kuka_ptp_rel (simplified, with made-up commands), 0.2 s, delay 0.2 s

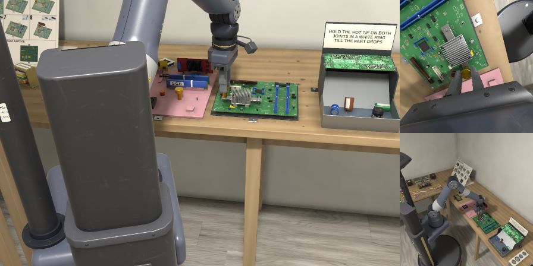R joints 41 40 87 0 53 78, 412 -302 867, 0 0 -100, -88 48 0, 23. Torso joints 463. Base. Camera -712 -55 1469, 82 -12 -55, -17 -98 -3

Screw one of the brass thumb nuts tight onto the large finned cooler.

PTP_REL {A1 -0.11, A2 -0.18, A3 0.34, A4 -0.27, A5 -0.51, A6 25.75}
GRIP(0.0)
